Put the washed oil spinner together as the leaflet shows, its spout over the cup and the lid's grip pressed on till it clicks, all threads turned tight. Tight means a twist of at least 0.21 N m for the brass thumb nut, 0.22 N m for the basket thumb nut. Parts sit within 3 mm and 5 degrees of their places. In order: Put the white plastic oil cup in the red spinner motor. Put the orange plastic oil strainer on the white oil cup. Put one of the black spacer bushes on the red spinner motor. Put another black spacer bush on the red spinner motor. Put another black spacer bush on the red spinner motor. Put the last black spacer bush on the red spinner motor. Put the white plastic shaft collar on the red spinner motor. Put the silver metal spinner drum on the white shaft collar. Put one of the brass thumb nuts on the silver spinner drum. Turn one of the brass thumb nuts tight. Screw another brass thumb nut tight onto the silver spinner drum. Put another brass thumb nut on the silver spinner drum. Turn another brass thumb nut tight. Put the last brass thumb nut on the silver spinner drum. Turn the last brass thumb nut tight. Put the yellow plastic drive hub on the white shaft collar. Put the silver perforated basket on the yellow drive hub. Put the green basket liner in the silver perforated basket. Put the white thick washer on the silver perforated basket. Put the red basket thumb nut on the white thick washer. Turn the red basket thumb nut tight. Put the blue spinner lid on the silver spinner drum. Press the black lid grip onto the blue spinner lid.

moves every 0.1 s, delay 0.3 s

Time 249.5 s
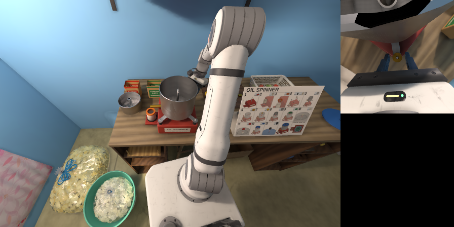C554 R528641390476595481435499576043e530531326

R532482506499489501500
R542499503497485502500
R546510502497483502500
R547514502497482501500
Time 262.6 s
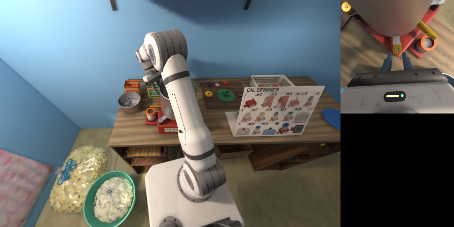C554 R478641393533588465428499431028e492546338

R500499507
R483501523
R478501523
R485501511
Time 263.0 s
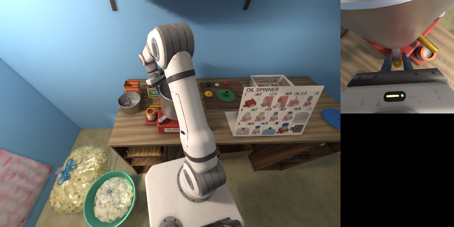C554 R484640387533588465428499430028e495541334

R500500493
R516499477
R523499478
R516499488
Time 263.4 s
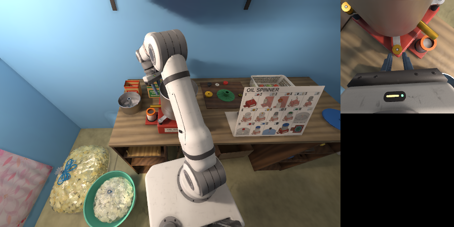C554 R478641393533588464428499431028e492546338

R500499507
R483500523
R478500523
R485500511
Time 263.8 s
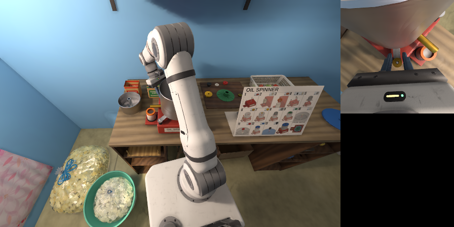C554 R484641387533588465428499430028e495541334

R500500492
R517499477
R523500478
R515499489
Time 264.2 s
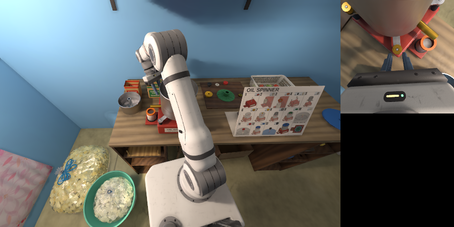C554 R478641393533588465428499431028e492546338

R499499507
R484500523
R479501522
R485500511
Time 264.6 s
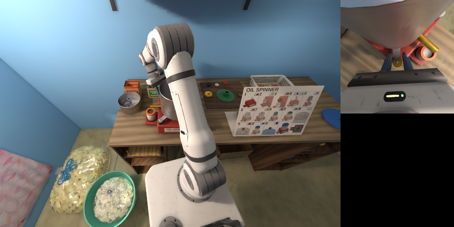C554 R484641387533588465428499430028e495541334

R500500492
R517499477
R523499478
R515499489
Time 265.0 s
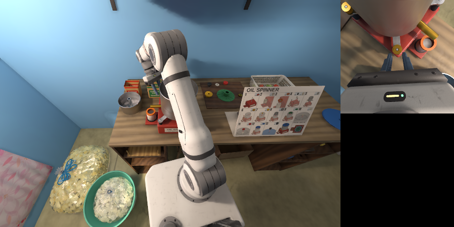C554 R478641393533588464428499431028e492546338

R500500507
R484501523
R478500523
R485500511
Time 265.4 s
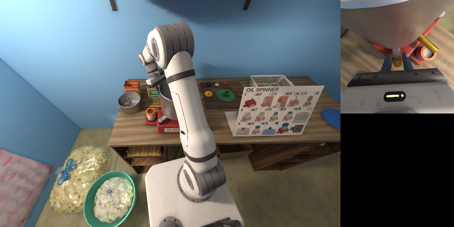C554 R484640387533588465428499431028e495541334

R500500492
R516499477
R523499478
R516500489
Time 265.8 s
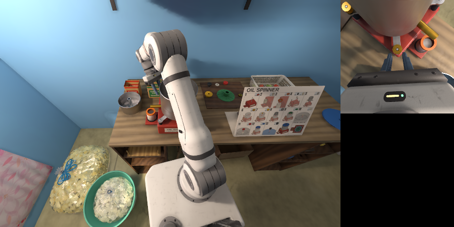C554 R478641393533588464428499431028e492546338

R503500501
R493501508
R491500507
R494500504
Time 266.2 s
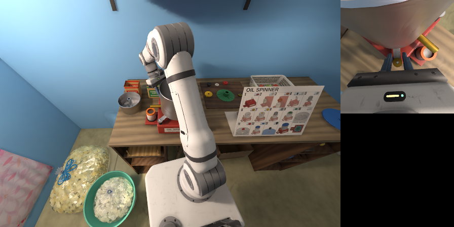C554 R484641387533588465428500430028e495541334

hold
R500499500
hold
R497500505
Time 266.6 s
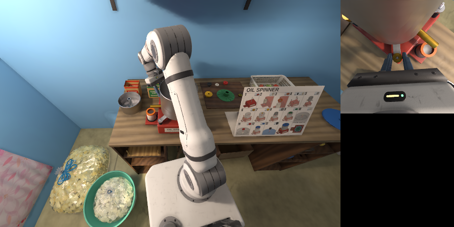C554 R482641389533588465428499431028e494543336

R490500514
R487500514
R490500506
R501500491
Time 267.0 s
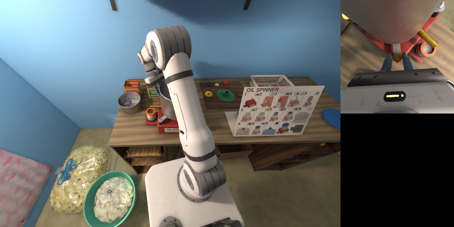C554 R481641390533588465428499431028e494543336

R517499477
R523500477
R520504485
R502501506
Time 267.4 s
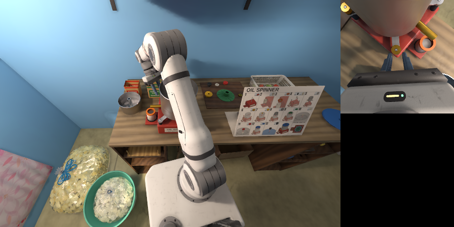C554 R478641392533588465428499430029e492545337

R483500522
R476500524
R483501513
R500500492
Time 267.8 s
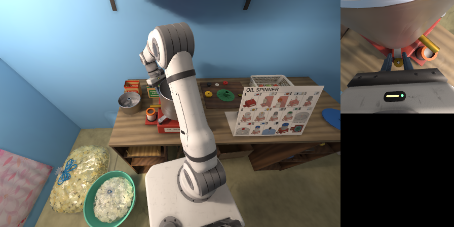C554 R484641388533587464428499431030e495542335

R517499477
R522500478
R519504485
R505500500
